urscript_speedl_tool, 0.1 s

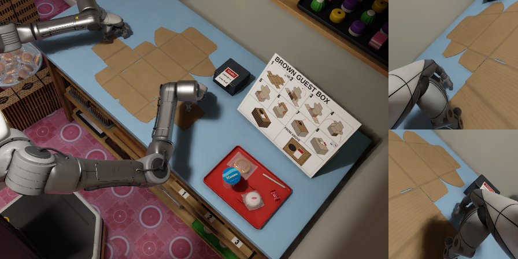R 106 1373 935, -3 100 -5, 48 6 88, 32, tips 14 18 124, 16 86 128, 6 47 80, -11 43 71. L -248 1373 1273, -4 100 -4, -85 -6 -52, 33, tips 14 -18 124, 17 -86 128, 6 -47 80, -11 -43 71. Base. Camera 2213, 7 86 50, 100 -8 0

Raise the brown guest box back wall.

speedl(in_tool([-0.013, 0.042, 0.029, 0.00, 0.00, 0.00]), a=5) # right
rq_move(181) # right
set_thumb([0.000, 0.000, 0.000]) # right
set_index([0.000, -0.021, -0.012]) # right
set_middle([0.000, 0.000, 0.000]) # right
set_ring([0.000, 0.000, 0.000]) # right
speedl(in_tool([-0.009, -0.040, 0.020, 0.00, 0.00, 0.00]), a=5) # left
rq_move(179) # left
set_thumb([0.000, 0.000, 0.000]) # left
set_index([0.001, 0.016, -0.013]) # left
set_middle([0.000, 0.000, 0.000]) # left
set_ring([0.000, 0.000, 0.000]) # left
set_base([0.000, 0.000, 0.00])
